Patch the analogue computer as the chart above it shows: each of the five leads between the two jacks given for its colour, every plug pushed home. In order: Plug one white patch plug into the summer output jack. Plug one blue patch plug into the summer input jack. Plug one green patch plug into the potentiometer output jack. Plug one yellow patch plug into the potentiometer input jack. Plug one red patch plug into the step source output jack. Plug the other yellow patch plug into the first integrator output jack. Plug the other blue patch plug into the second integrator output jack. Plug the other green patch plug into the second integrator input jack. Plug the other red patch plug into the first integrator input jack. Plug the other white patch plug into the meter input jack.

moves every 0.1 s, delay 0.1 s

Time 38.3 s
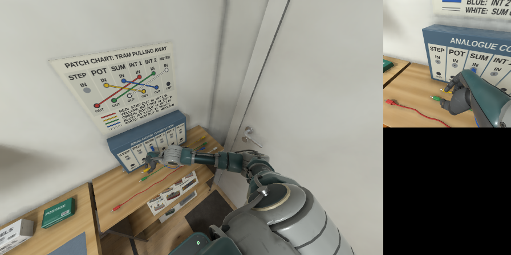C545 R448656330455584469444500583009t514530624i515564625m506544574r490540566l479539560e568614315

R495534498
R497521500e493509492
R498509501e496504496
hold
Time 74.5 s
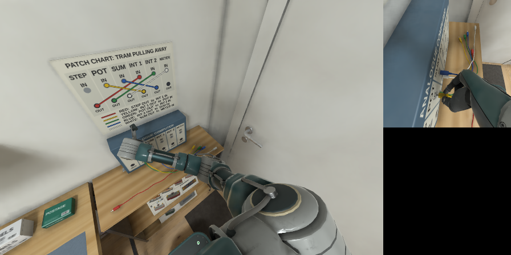C545 R439647346442577527580548535000t512537624i516557626m506545563r490543556l478542551e525620313

R492501509501507500500
R492501510
R492501510t512534483i509459476
hold
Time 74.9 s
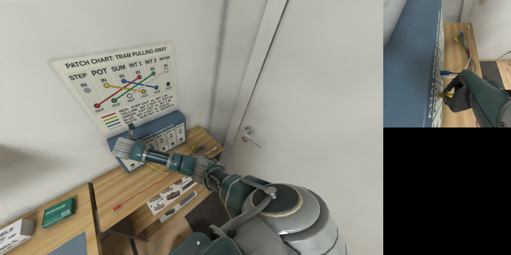C545 R437646348446578532584547527000t509539623i516558627m506545563r490543556l478542551e520619313

R495502507501500501500
Rt514532483
hold
hold
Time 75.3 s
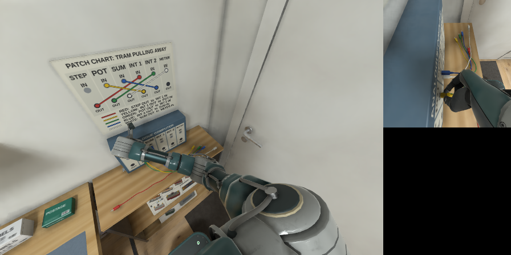C545 R437646349446578532584547527000t509540622i516559627m506545563r490543556l478542551e519619313

R499502503t508517494i504477491
R501502500t499500500i500499500
R501502501t499499500i499501500
R501500502t499499499i498501499
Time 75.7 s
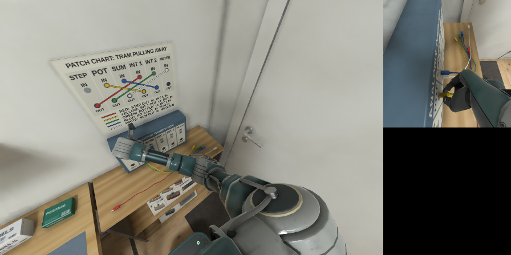C545 R438646348445577533584548527000t509539623i517560627m506545563r490543556l478542551e521619312

R506494502499496500500t500499499i499501499e504498504
R511486503499493500500t500498500i499502500e511496508
R514482501500489501500t503492501i499506499m500498503r500498504l500498502
R512484496500486500500t505493502i500504499m500499504l501498503
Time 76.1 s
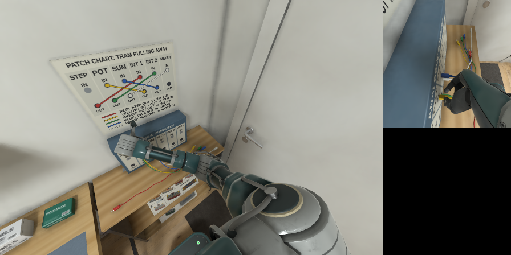C545 R441642348443577528581548533002t508537623i515562627m506545563r490543556l478542551e525618314

R508491490502484499500t505495501i500501499m500499508r500498507l501498505
R503498484505483499500t504498501
R500502481506483500500m500501504r500500504
R497503481506483500500m500500502r500500502l500500502
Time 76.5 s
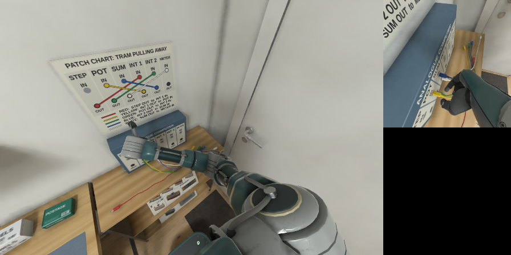C545 R443638340437576517569544557009t514530624i515565626m506544571r490541563l479539557e535618316

R496504483505482500500m500500502r500500502e506499502
R496503485505482499500i500499500m500500502l500500502e505497504
R495503485506482499500m500500502r500500501l500500502e502498503
R493503484506482500500e501499501
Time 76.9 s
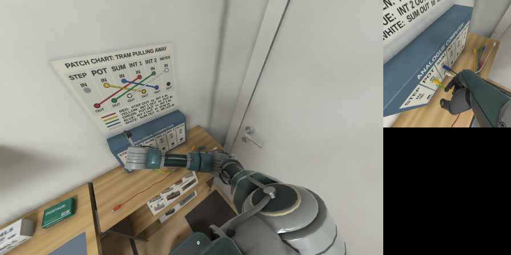C545 R441638332435576506551537577009t515530624i515564626m506544573r490541565l478539559e539617318

R493503483506483500500e500499501
R494503484505483500500
R493503484505482500500
R493503484506482499500
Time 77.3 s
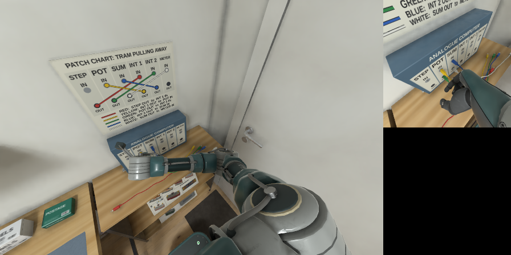C545 R438639323435576496529529591009t515530624i515564626m506543574r490541566l478539560e542616319

R493502484506482499500
R493502484506482500500
R493503484505483500500e495497503
R493503483505483499500e493496504
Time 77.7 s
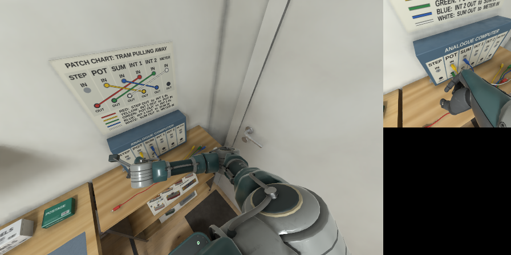C545 R435639316438577488507521598009t515530624i515564626m506543574r490541566l478539560e544614320

R493503483506482499500e492497503
R493503484506482500500e492498502
R493503484505482500500e491498503
R493503484505482500500e490498502
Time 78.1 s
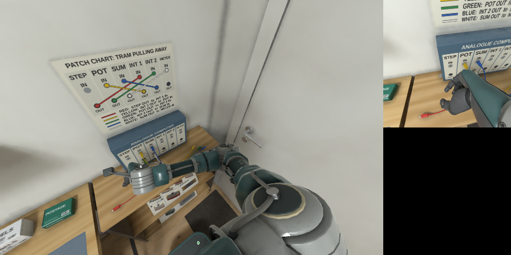C545 R432640308443580479481512597009t515530624i515564626m506543574r490541566l478539560e544612323

R493505485506482499500e490497503
R493506487506483499500e489496503
R493508489506483500500e489497503
R494512489505483500500
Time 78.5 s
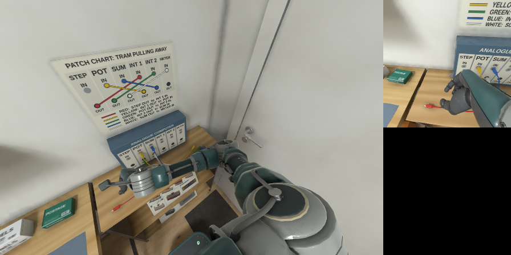C545 R428642299452583472453502588009t515530624i515564626m506543574r490541566l478539560e543608326

R492522487503489500500
R490532486501496500500
R490539488500499500500
R492542493e486518482
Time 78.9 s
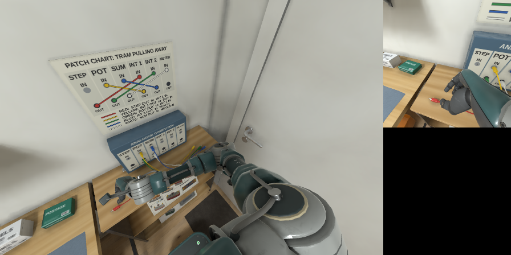C545 R425654293455584470444500583009t515530624i515564626m506543574r490541566l478539560e539613322

R493540497e487515484
R494534498
R497522499
R499509500
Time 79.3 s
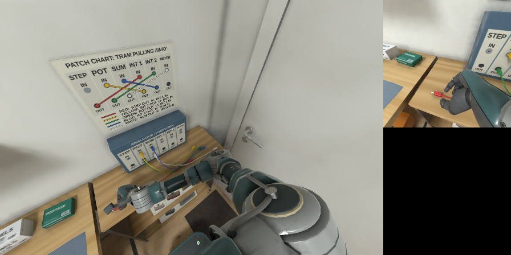C545 R422667292455584470444500583009t515530624i515564626m506543574r490541566l478539560e537617318

hold
hold
R491511503500499500500
R482520503500498500500
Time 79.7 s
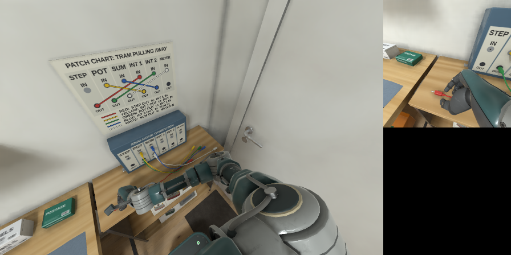C545 R421668292455584470444499583009t515530624i515564626m506543574r490541566l478539560e537618317

R481522501500497500500
R487521501e481505490
R494518502
R499513502
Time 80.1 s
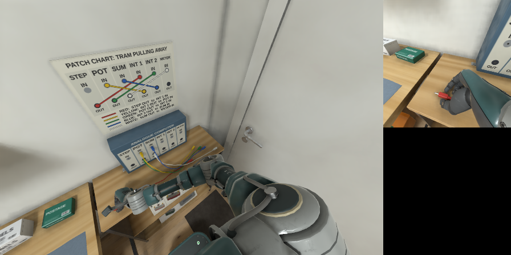C545 R415677292456584469441499581009t515530624i515564626m506543574r490541566l478539560e530620314

R502510502
hold
hold
R501506501t499505500i500495500
R501503501
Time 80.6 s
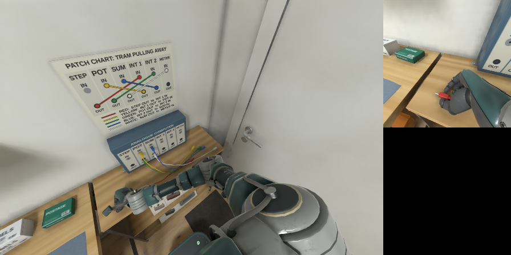C545 R414678292455584468441499581008t516529624i516563626m506543574r490541566l478539560e529620314

Ri500494500
Rt499505500i501493500
Rt499505500i501493500
Rt499504499i500494498
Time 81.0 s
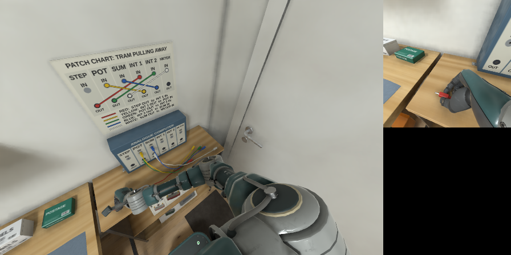C545 R414678292455584469441499581002t516534625i516558627m506543574r490541566l478539560e529620313

Rt500511496i502488495m500500498r500500498l501500498
R502501501t500517493i503482491m500500497r500500497
R502490501t501520492i504481491m500500497l501500497
R501477502499501500500t501516494i503485493m500500497r500500497
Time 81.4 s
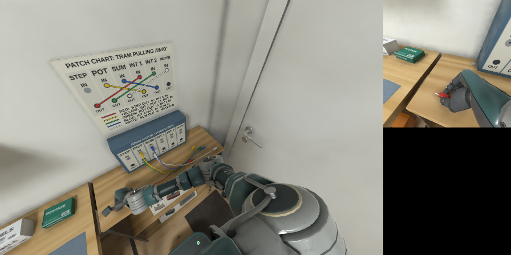C545 R414678292456584469441499581000t516535625i516556626m506543572r490541564l479539558e530620313

R504474507499505500500t501509497i501490496m500500497r500500497l501500497e498496505
R507480512498509500500t502507498i497491497m500500497
R508488514497513501500t503507498i500491497m500500497r500500497l500500498
R509495515497517501500m500500497l500500498
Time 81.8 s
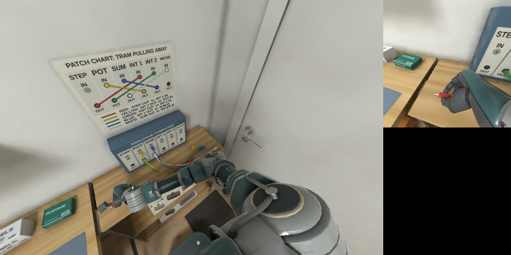C545 R416667294453583471447500585000t515535624i516557626m506544569r490540561l479539555e532618316

R510497516497518500500t502509497m500500497r500501497
R510498516497518500500m500500497l500501498e498509488
R510499517497518501500t501508498e497508489
R510499517497518501500t501509498m500501498r499501499
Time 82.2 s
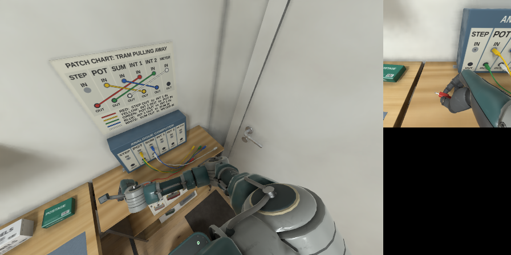C545 R420665301446582480471505596001t516535624i516557626m507544565r490541558l479540553e535621313

R510499517496518500500t501508498l500501499
R510499517497518500500t501509497r500501499
R510499516497518500500r500501499l500501499
R510499516497518501500e491507489
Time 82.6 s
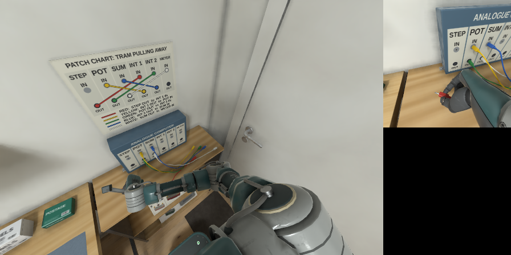C545 R425663309441580493501510599001t516535624i516557626m507545563r490542556l478541551e536625308

R509499517497517501500
R509499517497517500500
R509498517497518500500
R509499516497518500500
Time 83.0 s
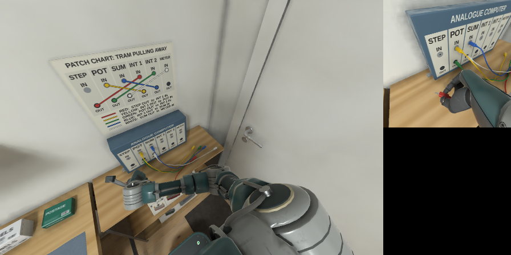C545 R428662316439579503524515596001t516535624i516557626m507545563r490543556l478541551e534626306

R508500516497518500500t502508498e485504490
R506500516497518500500e483503491
R503501516497518501500e480503489
R501503516497518501500e478502488
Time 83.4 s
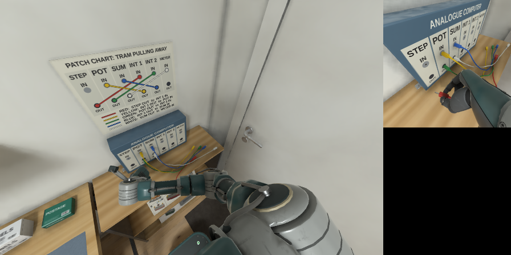C545 R432661323442580517552520583001t517534624i516557626m507545563r490543556l478541551e529628302

R497505516497518500500e473501488
R493506516497518500500e470500488
R492507514497516500500e470498489
R493507511497513500500
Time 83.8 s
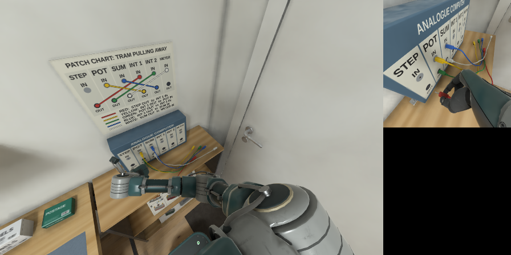C545 R430662330447580528572524565001t517534624i516557626m507545563r490543556l478541551e519628298

R495505507498508500500
hold
R500502502500501500500
hold
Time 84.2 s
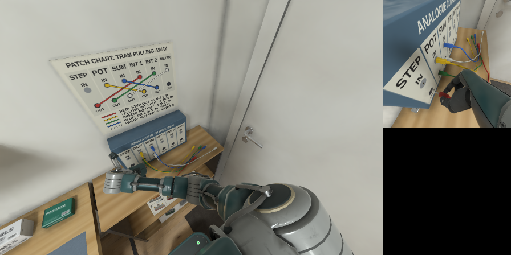C545 R429664332450581532578526557001t517534624i516557626m507545563r490543556l478541551e515627297

hold
R498502504498498499500
R496503507497496498500
R496503508
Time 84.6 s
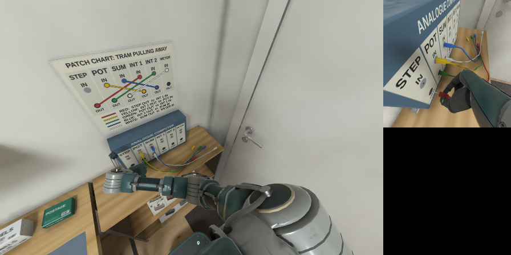C545 R428664333450581530578526558001t517534624i516557626m507545563r490543556l478541551e515627297

R497503507498499499500
R497501506
R497501506500500500500
R498502505
